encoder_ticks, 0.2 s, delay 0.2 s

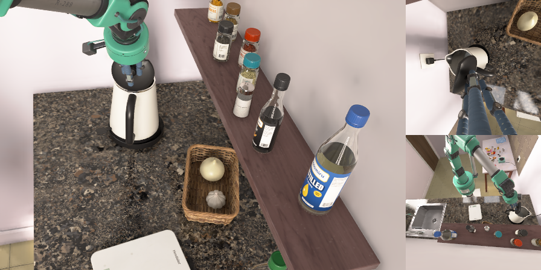R joints -37 9 27 81 19 41 -12, 656 546 294, 18 40 -90, 61 -76 -22, 29. Torso joints 151. Camera 400 -333 978, 36 62 -70, 91 -39 11
1631,2153,2354,2975,2267,2514,1912,29,151

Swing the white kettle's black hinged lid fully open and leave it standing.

1631,2153,2354,2976,2267,2515,1912,40,151
